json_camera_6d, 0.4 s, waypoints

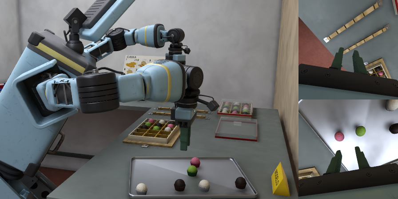R 110 137 1128, -1 98 22, -28 21 -94, 35. L 124 -101 1789, -1 98 21, 48 19 -86, 25. Base. Camera 458, 1 -98 -22
{"right": {"position": [0.110, 0.137, 1.128], "rotation": [0.961, 0.074, -0.266, -0.276, 0.208, -0.938], "gripper": 0.035}, "left": {"position": [0.124, -0.101, 1.789], "rotation": [0.878, -0.092, 0.470, 0.479, 0.194, -0.856], "gripper": 0.025}, "base": [0.000, 0.000, 0.000]}

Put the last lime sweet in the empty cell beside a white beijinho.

{"right": {"position": [0.128, 0.168, 1.084], "rotation": [0.961, 0.065, -0.267, -0.275, 0.206, -0.939], "gripper": 0.035}, "left": {"position": [0.124, -0.101, 1.790], "rotation": [0.878, -0.084, 0.471, 0.478, 0.195, -0.856], "gripper": 0.025}, "base": [0.000, 0.000, 0.000]}
